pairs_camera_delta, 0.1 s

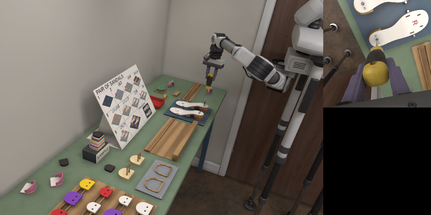R 282 -173 1520, -11 87 47, -85 -33 41, 31. Base. Camera 761, 11 -88 -47

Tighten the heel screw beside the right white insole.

position x=+0 y=+0 z=+0 rotation rx=+0.1 ry=-0.7 rz=-0.5 grip=-9
